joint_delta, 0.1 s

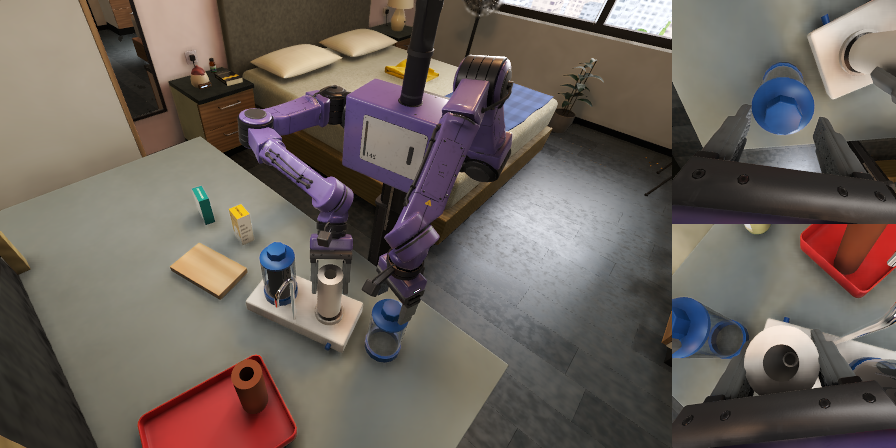R joints 94 17 86 96 46 73 31, 547 87 166, 47 33 -82, 58 -82 0, 61. L joints 152 -8 -4 100 29 -62 164, 513 231 190, 0 0 -100, -44 -90 0, 73. Torso joints 833. Base. Camera 949 352 834, -61 -39 -69, -57 82 4

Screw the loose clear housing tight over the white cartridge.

R486497490495486487509490 L487496500507496529489500 B500500500
